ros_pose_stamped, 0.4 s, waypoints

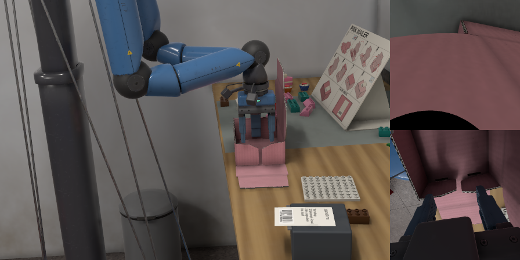R 412 -128 87, 0 1 -100, 100 -6 0, 65. L 434 82 26, 1 0 -100, -7 -100 0, 13. Base. Camera 244 -1560 611, 0 95 -33, 100 -2 -6
right_pose: {position: {x: 0.4124, y: -0.1284, z: 0.0870}, orientation: {x: -0.727, y: -0.687, z: -0.003, w: 0.003}}
right_gripper: {position: 0.0646}
left_pose: {position: {x: 0.4339, y: 0.0824, z: 0.0261}, orientation: {x: -0.999, y: 0.035, z: -0.003, w: 0.001}}
left_gripper: {position: 0.0133}
base: {forward: 0.0000, left: 0.0000, turn_left: 0.000}

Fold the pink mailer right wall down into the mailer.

right_pose: {position: {x: 0.4033, y: -0.1772, z: 0.1002}, orientation: {x: -0.853, y: -0.511, z: -0.003, w: 0.107}}
right_gripper: {position: 0.0048}
left_pose: {position: {x: 0.4352, y: 0.0814, z: 0.0198}, orientation: {x: -0.999, y: 0.036, z: 0.001, w: 0.000}}
left_gripper: {position: 0.0082}
